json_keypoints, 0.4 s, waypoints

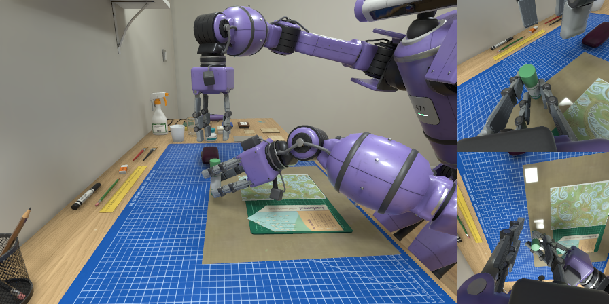R 702 86 179, 0 0 -100, -95 31 0, 49. L 695 151 70, 75 -43 -50, -50 -87 0, 26. Camera 684 744 339, -3 -95 -31, -100 3 -1
{"right": {"points": [702.6, 86.2, 299.4, 734.9, 75.6, 179.4, 669.8, 97.1, 179.5]}, "left": {"points": [604.8, 202.7, 130.3, 683.4, 131.2, 69.9, 706.3, 171.0, 70.0]}}

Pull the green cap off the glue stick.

{"right": {"points": [692.9, 130.8, 294.2, 722.1, 113.8, 174.1, 662.4, 147.5, 174.4]}, "left": {"points": [600.9, 201.2, 129.4, 680.6, 131.7, 69.1, 701.2, 167.5, 69.2]}}
